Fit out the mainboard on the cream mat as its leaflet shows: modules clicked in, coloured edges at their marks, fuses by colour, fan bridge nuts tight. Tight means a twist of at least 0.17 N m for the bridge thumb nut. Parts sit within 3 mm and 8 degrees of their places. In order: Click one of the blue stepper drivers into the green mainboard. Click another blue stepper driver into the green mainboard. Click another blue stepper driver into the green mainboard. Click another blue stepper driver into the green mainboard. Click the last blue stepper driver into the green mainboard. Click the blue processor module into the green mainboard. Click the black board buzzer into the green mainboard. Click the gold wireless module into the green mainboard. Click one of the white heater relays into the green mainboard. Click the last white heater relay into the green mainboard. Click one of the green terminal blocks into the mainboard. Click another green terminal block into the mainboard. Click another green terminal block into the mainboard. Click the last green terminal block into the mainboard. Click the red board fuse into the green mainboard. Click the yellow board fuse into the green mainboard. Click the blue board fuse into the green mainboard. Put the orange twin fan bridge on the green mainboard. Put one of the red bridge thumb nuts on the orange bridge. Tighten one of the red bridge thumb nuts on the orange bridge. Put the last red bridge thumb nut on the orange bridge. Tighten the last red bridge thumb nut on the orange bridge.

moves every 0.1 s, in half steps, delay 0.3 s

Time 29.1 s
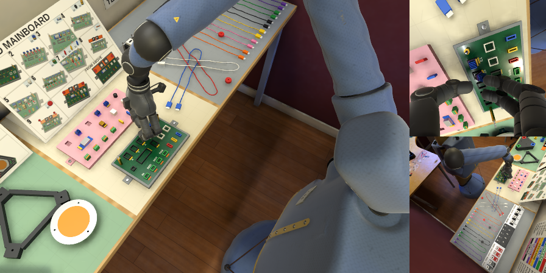C559 R457708382493599484557491419017t500480658i515519660m485519660e560582438

hold
R501492497503500501500
R502484496507500503500t500499500
R505482492515502509500t500501499i500498499m500499499
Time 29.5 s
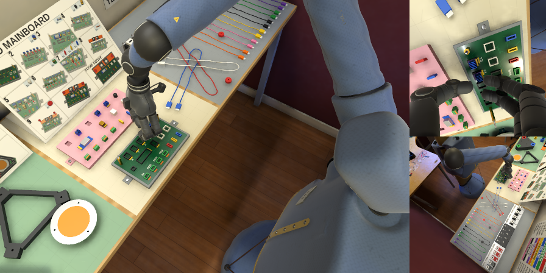C559 R457708382493599484557491419017t500480658i515519660m485519660e560582438

R505486490526502515500t500499500i500499500m500500501
R509490487533502515500t500501500i500498500m500499500
R508496486533504515500t500500501i500500501m500500501e485454434
R506502491524504511500
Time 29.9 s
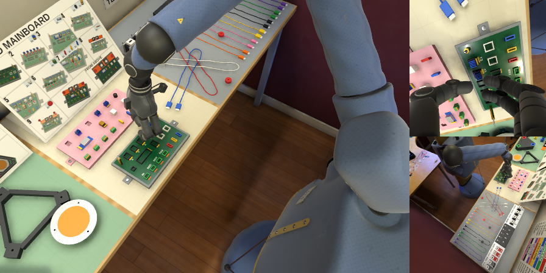C559 R457706382488599492557500418016t500480658i515519660m485519659e561580436

R504508495513502506500i500501500
hold
R501500497503500501500
hold
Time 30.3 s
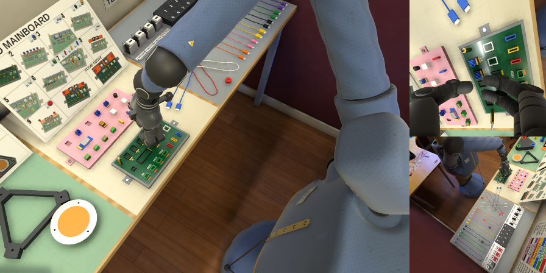C559 R458705380480597512554521419016t500480659i515518660m485519660e559571424

hold
R503506501496498509500
R504512502493498519500
R504514502493498516500
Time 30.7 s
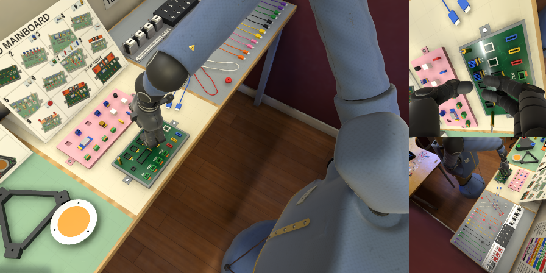C559 R459706380479597513554523419016t500480659i515519660m485519661e558570423

R500512500496498509500
R496510498
R496506498
R499502498
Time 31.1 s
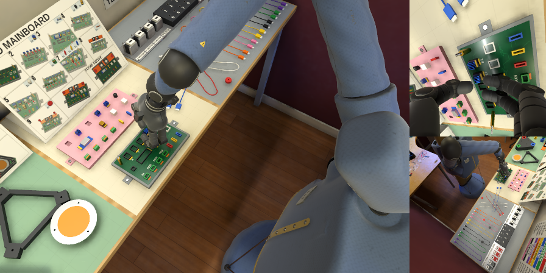C559 R459709381470595510553525419016t500480659i515519660m485519661e562573429

R501500497
Rt500504500i500496500m500495500
Rt500505500i500495500m500494500
Rt500505500i500495500m500494499
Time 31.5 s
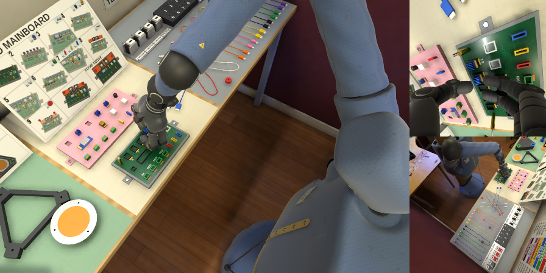C559 R458710381469595509553525419016t500480659i515519660m485519661e561575431

Rt500499500i500495500m500494500
Ri500495500m500495500
Ri500495500m500495500
Rt500501500i500499500m500499500
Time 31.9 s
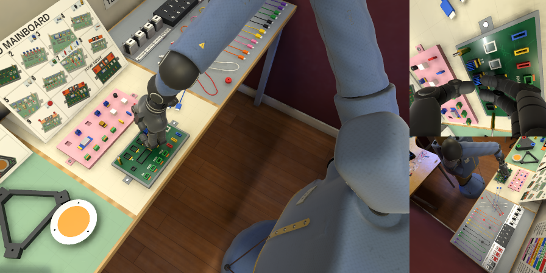C559 R458710381469595509553525419007t500483659i515514660m485513660e561575431

Rt500503499i500499499m500499499
Rt500505498i500498498m500499498
Rt500505497i500496497m500497498
Rt500504498m500499499
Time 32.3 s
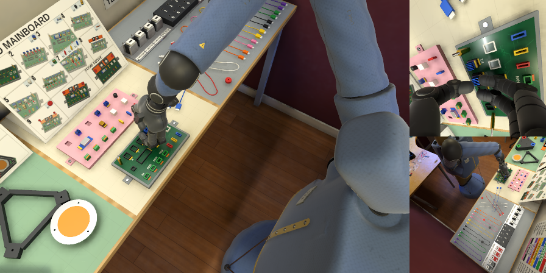C559 R458710381469595509553525419005t500482659i515511661m485508660e561575431

Rt500503499i500496498m500499500
Rt500502500m500500501
R501486497
R498472497e514488496
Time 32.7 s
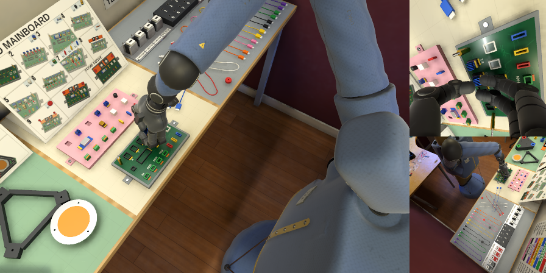C559 R458710381469595509553525419003t500484658i515512661m485507659e561575431

R483454496t500502499e514482489
R465442493e503482482
R436446488500498500500e479490473
R411456485e453500466
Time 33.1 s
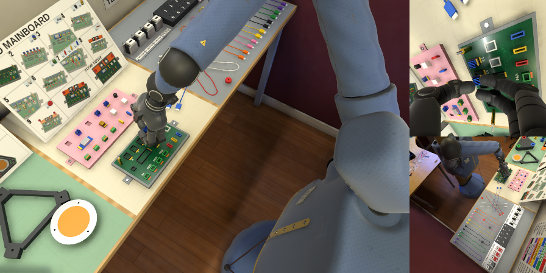C559 R458707381469595509553525419003t500484659i515512661m485507660e562573430

R395470483500498500500e437508459
R390476482i500495498e430514456
R390482482501496502500t500503498i500495497m500499499e426518457
R390488482e424524458
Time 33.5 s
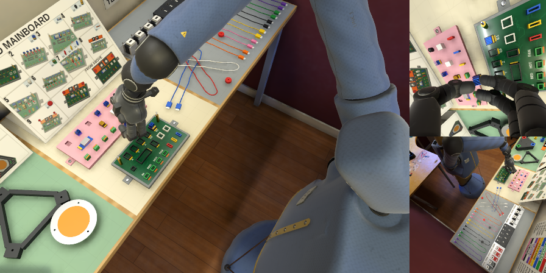C559 R442696379469595508554525419003t500484659i515512661m485507660e558571424

R390494482t500504498i500494497e422528454
R390500482499498503500e424534453
R398504484m500499499
R412508487502498503500t500505497i500493496m500498499
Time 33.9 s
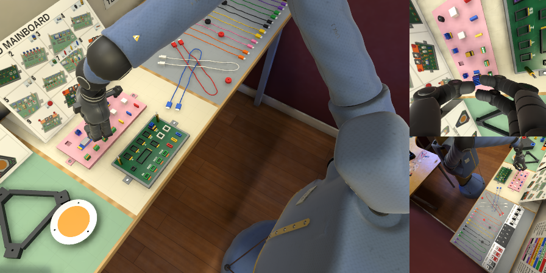C559 R419694376470595508556524420003t500484659i515512661m485506659e543574414

R440510490502498503500
R467512492499498503500
R487514499494500499500
R496520500490500495500t500503499i500494497m500501501
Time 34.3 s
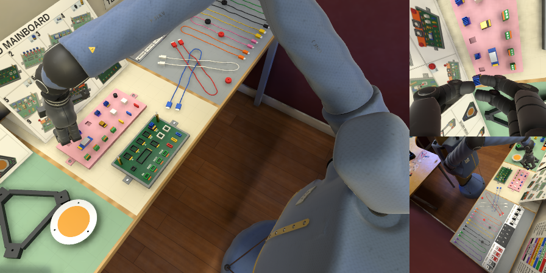C559 R398695373469595507557524421002t500484659i515512661m485505658e528580404

R498532501484500489500t500502499m500502501
R498540501477500486500
R498546501475500483500e475556535
R498544501475498483500
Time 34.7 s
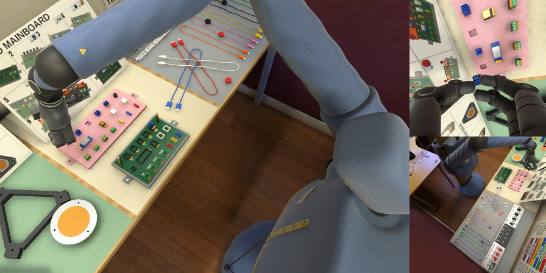C559 R395699373472596502558518420002t500484659i515512661m485505658e523585404

R499534498480498487500i500495497
R500522500486500492500
R502510499492500495500
R501502497
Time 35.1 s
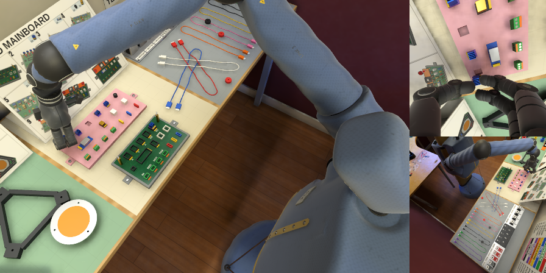C559 R395709373484597484559497419003t500484659i515512661m485506659e518595410

hold
hold
R502502496512504504500
R503506493524508508500
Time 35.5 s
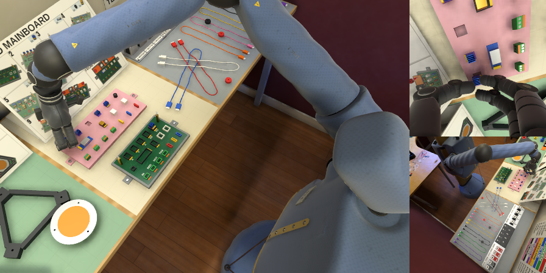C559 R395712373487597480559491420003t500484659i515512661m485506659e517600413

R502504492519506507500
R502504496t500503499i500494497m500499500
R501504502i500495497m500500501
R500506500
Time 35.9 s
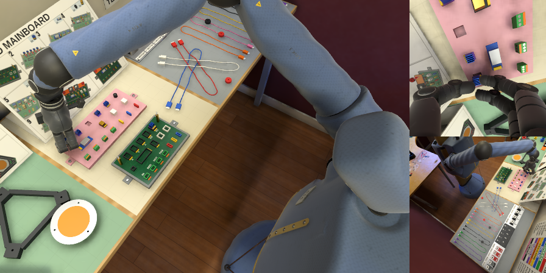C559 R395713372483598490556501417003t500484659i515512661m485506659e517597410

R501508497i500494497
R501510497m500499499
Rt500504498
Rt500505498m500498499
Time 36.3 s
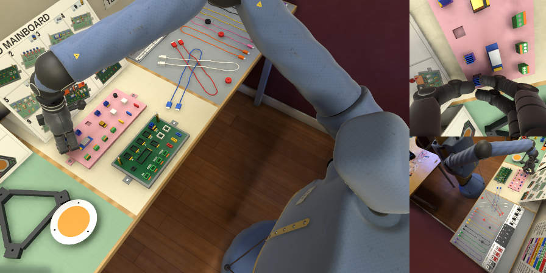C559 R395713373482598491556502417003t500483659i515512660m485506660e517597409

Rt500506498i500493497
hold
hold
R500500496
R500494496
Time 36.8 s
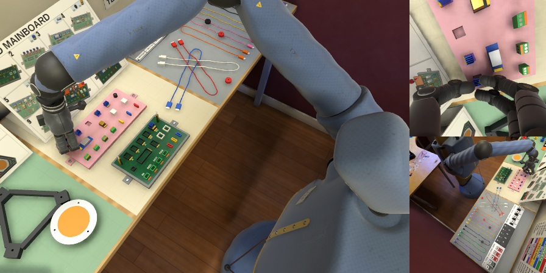C559 R396714373482598491556502417002t500483659i515512660m485504658e516597410

R500490496
R501490497
Rt500503499i500493496m500501500
Rt500501500i500494497m500502501
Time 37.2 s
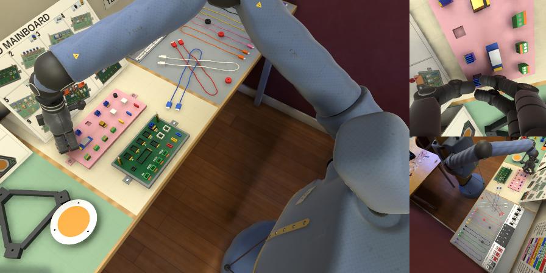C559 R395713373482598491556502417001t500484659i515512661m485504658e516597409

hold
Rt500502499
R501498497503500498500
R501498497516498488500e467502443
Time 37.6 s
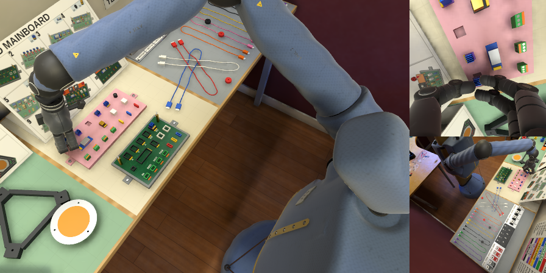C559 R395712373482598491556502417002t500484660i515512661m485505659e517597409

R499500498528496478500e441510398
R498502497535496473500t500503498e425524368
R499502498535496473500e425534365
R501502497522498482500t500504498i500494497m500499500
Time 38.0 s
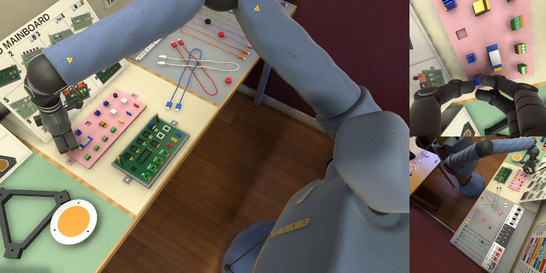C559 R396712373488599497557505418003t500484660i515512661m485506659e514596405

R502502496509500492500t500504497m500499499e472526463
Rt500504498
R503504501
R502506499t500504498i500493496
